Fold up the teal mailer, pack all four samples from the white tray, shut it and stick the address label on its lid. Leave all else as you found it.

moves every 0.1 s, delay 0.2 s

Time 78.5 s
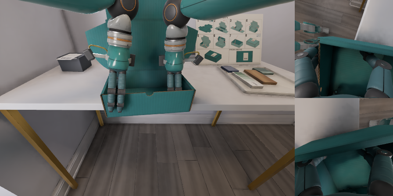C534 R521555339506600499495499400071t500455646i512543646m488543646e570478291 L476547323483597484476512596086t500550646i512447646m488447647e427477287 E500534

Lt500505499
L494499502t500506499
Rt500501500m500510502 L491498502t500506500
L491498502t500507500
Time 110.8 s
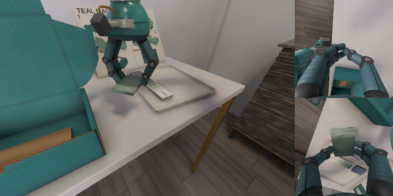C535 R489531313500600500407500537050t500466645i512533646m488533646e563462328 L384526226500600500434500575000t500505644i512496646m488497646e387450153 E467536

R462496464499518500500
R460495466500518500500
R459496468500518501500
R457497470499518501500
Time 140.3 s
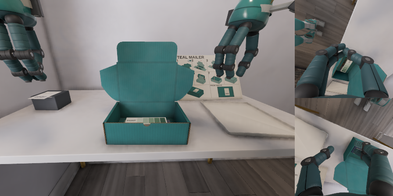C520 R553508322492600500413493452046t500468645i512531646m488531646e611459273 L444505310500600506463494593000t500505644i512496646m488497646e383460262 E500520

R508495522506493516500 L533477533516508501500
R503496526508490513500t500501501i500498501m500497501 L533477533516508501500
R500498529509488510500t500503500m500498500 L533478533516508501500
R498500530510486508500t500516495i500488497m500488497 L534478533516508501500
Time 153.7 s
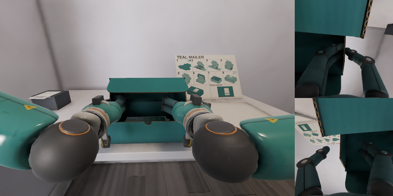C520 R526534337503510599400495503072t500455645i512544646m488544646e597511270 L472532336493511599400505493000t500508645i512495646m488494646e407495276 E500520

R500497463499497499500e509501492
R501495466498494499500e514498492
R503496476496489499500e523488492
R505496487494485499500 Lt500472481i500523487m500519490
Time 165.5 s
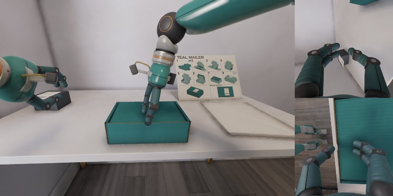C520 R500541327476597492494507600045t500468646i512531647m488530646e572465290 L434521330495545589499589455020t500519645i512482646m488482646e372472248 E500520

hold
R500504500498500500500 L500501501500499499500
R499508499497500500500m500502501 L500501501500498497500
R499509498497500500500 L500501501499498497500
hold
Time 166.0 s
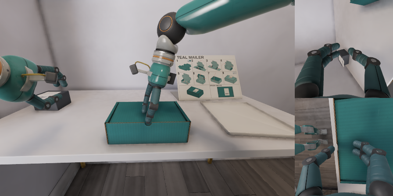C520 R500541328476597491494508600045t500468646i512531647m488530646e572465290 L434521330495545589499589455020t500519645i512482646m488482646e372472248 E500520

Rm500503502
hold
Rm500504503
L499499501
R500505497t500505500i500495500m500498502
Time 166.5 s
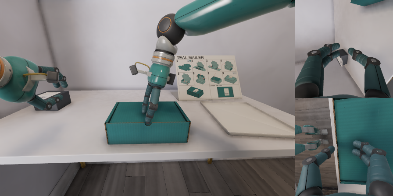C520 R500541328476597490495509599045t500468646i512531647m488529645e571466290 L435522330495546589502589454020t500519645i512482646m488482646e372473248 E500520

R500494497m500497501
R500482498498498500500t500506500i500494500m500496501
R502471501501495500500t500506500i500494500m500494500
R506469501504492500500t500506500i500494500m500494500
R509478501506488499500t500506500i500494500m500494500e506483497
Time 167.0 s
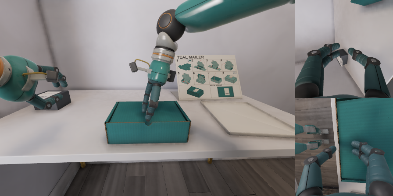C520 R500538327477597489493510599037t500473646i512526647m488528647e572464290 L434521330495546589502589454020t500519645i512482646m488482646e372472248 E500520

R510484503507485498500t500506500i500494500m500494500
R510487502507483498500t500506500i500494500m500494500
R511487502508484498500t500506500i500494500m500494500
R511486502508484498500t500506500i500494500m500494500
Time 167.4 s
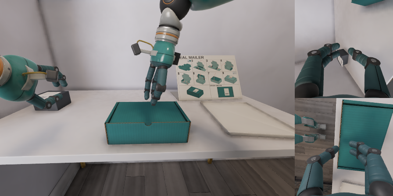C520 R504528328480598494477502597024t500480646i512520647m488521647e575457289 L434521330495545589502589455020t500519645i512482646m488482646e372473248 E500520

R511486503508484498500t500506500i500494500m500494500
R511487503508484498500t500506500i500494500m500494500
R510489502507486498500t500506500i500494500m500494500
R505494501504492499500t500506500i500494500m500494500
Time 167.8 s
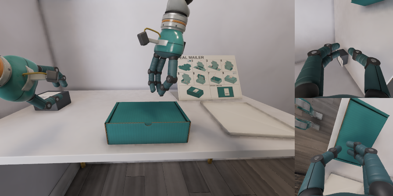C520 R509522329483598501453491588010t500487646i512513647m488514647e579453287 L434521330495546589502589455020t500519645i512482646m488482646e372473248 E500520

Ri500495500m500494500
Rt500503499i500497499m500497499
Rt500511495i500491496m500491496
Rt500517490i500486493m500486493
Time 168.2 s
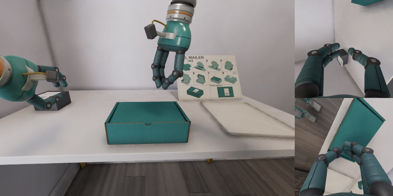C520 R511518330484599506442486580000t500494646i512506647m488508647e582451286 L434521330495546589502589454020t500519645i512482646m488482646e372473248 E500520

Rt500527482i500478488m500478488
R501501499t500519488i500484491m500485492
Rt500512494i500489495m500491496
Rt500504498i500496498m500497499
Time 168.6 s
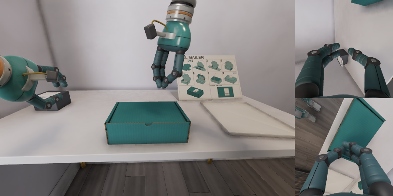C520 R511518330484599505442486580000t500499643i512502645m488503645e582452286 L434521330495546589502589454020t500519645i512482646m488482646e372473248 E500520

Rt500498501i500501501m500502501
Rt500497501i500502501m500502501
Rt500498500i500501500
Rm500501500
hold
B499503501
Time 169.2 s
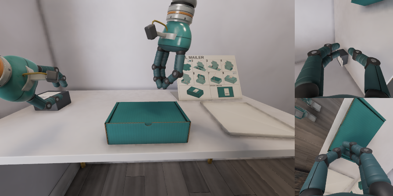C520 R511519330484599505442486580000t500496644i512504646m488505646e583452286 L434521330495546589502589454020t500519645i512482646m488482646e372473248 E500520

Rm500500499 B496509504
Rm500499500 B492518507
Rm500500501 B489525509
Rm500500501 B488527510
B488526510
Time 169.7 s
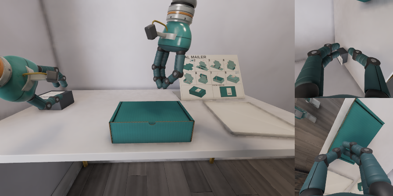C520 R511519330483598505442486580000t500496644i512504646m488505646e582452286 L434521330495546589502589454020t500519645i512482646m488482646e372473247 E500520

B490521508
B494513505
hold
hold
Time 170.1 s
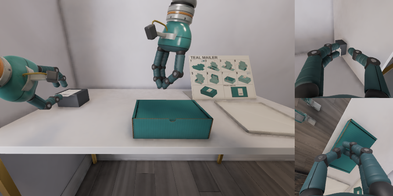C520 R511519330484599505442486580000t500496644i512504646m488504646e583452286 L434522330495546589503589454020t500519645i512482646m488482646e373473248 E500520

hold
R500500500
hold
hold
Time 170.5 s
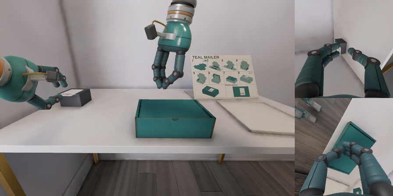C520 R511519330484599505442486580000t500496644i512504646m488504646e582452286 L434522330495546589502589454020t500519645i512482646m488482646e372473247 E500520

Rm500500499
hold
hold
hold
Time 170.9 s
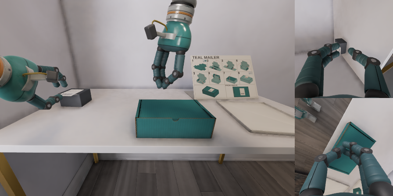C520 R511519330484599505442486580000t500496644i512504646m488504646e582452286 L434521330495546589502589454020t500519645i512482646m488482646e372473248 E500520

R506500502504493499500 L483500513500501500500t500506500i500494500m500493500
R513500504507486498500m500499500 L467501527500502500500t500510500i500490500m500490500
R515500505509484498500 L460501532500502500500
R514500504509483498500 L460501532500502500500
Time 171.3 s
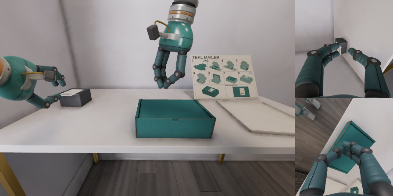C520 R513519331484598508436484575000t500496644i512504646m488505646e583451286 L429522334496546589502589454025t500522645i512480646m488479646e372472246 E500520

R515500504508483498500 L460501532500503500500
R515500505508484498500 L460501532e498493496
R515501505509484497500 L460501531500502500500e501495501
R515501504509483497500 L462501532501502500500e502498504
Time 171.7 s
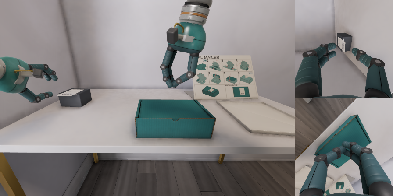C520 R519519333483597516419477554000t500496644i512504646m488504646e590452283 L412522348499546589500589454040t500529645i512472646m488472646e369468241 E500520

R515501504508483498500 L464507531500502500500
R515500505508484498500 L469513529500502500500
R515499505509484498500 L480522524
R515500504509484498500e516499490 L492532516
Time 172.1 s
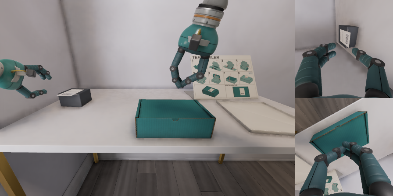C520 R526519335481595525408474529000t500496644i512504646m488504646e597452280 L395524361502546589499589454040t500529645i512472646m488472646e370468244 E500520

R515500505509484498500e515499490 L499523508500500500500
R515500505509483498500 L500507503
R515500504508483498500
R516501504508484497500
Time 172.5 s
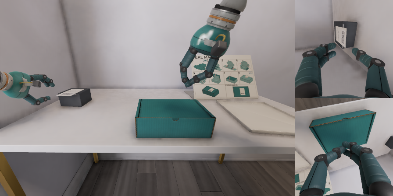C520 R532518337477592532403475502000t500496644i512504646m488504646e605452276 L392534367502545589499589455040t500529645i512472646m488472646e373476249 E500520

R516501505509484497500
R515501505509483498500
R515500504508483498500
R515500504508484498500
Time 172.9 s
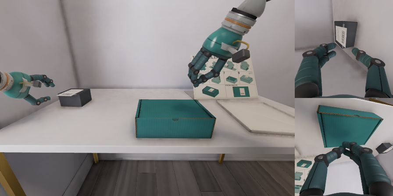C520 R539519340471588537406480474000t500496644i512504646m488504646e611454271 L392534367502545589499589455040t500529645i512472646m488472646e373476249 E500520

R515500505509484498500
R515501505509483498500
R515500505509483498500e510502490
R516500505509483498500
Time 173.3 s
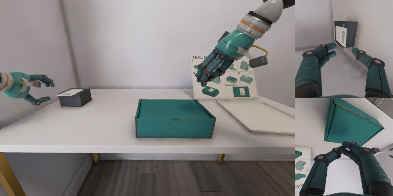C520 R545519342463584540415487449000t500496644i512504646m488504646e617456267 L392534367502545589499589455040t500529645i512472646m488472646e373476249 E500520

R515500505509483498500
R514500505508485498500
R508501502505491498500
R503500501
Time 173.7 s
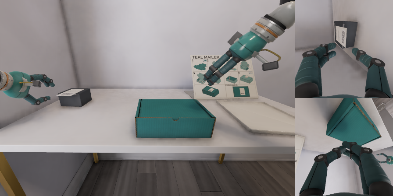C520 R551518344455579541430497428000t500496644i512504646m488504646e622458262 L392533367502545589499589455040t500529645i512472646m488472646e373476249 E500520

R500500500500499500500
R500500500
hold
Rm500499500
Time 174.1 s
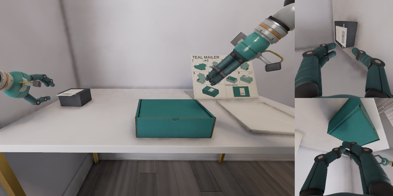C520 R553518345453579540434500424000t500496644i512504646m488504646e623459261 L392533367502545589499589455040t500529645i512472646m488472646e373476249 E500520

hold
L503506506503501500500t500492500i500508500m500508500
L507516517508501499500t500497500i500502500m500502500
L508522524510501499500t500487497i500510498m500510498
L506520525510501500500t500495500i500505500m500505500
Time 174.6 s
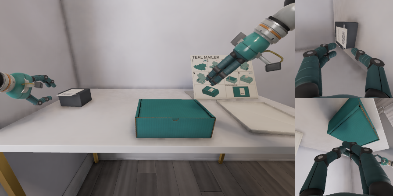C520 R553518345453579540434500424000t500496644i512504646m488504646e623459262 L393535370503542591498591458034t500526645i512475647m488475647e374478249 E500520

L504514525510500500500
L502510524508500499500t500501501i500500501m500499501
L501506517505500500500t500488496i500510497m500509497
L501502508t500499500i500502500m500501500
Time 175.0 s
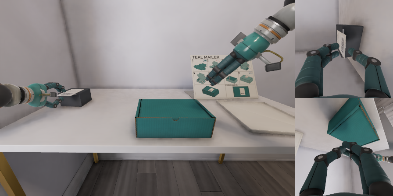C520 R553518345454579540434500425000t500496644i512504646m488504646e623459262 L395543381504529596499596471022t500520645i512480646m488481646e383500253 E500520

Lt500493498i500506498m500506498
L500499500t500506503i500497502m500497502
Lt500504502i500497501
Lt500499502i500502502m500502502
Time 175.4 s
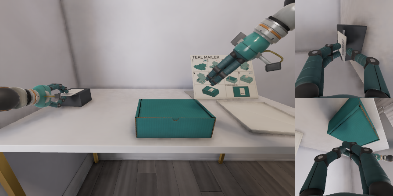C520 R553518345454579540434500425000t500496644i512504646m488504646e623459262 L395543384504526596499596474012t500514644i512485645m488485645e388506256 E500520

Li500504500m500504500
Lt500495500i500505500m500506500
Lt500494500i500506500m500506500
Lt500494500i500505500m500505500
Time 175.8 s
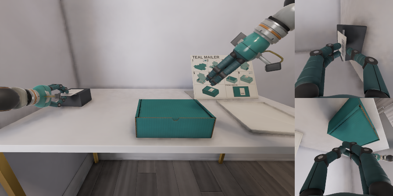C520 R553518345453579540434500425000t500496644i512504646m488504646e623459261 L395543384504526596499596474011t500514646i512486647m488486647e389506256 E500520

Lt500495500i500505500m500506500
Lt500495500i500506500m500506500
Lt500498499i500502499m500502499
Lt500495497i500503498m500503498
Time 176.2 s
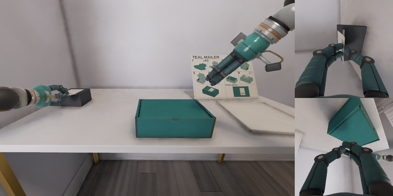C520 R553518345453579540434500425000t500496644i512504646m488504646e623459261 L395543384504526596499596474000t500508646i512491647m488492647e389506256 E500520

Lt500492496i500505497m500505497
L500497498499500500500t500491496i500506497m500506497
L500492493497500500500
L500484488494500500500i500507497m500506497
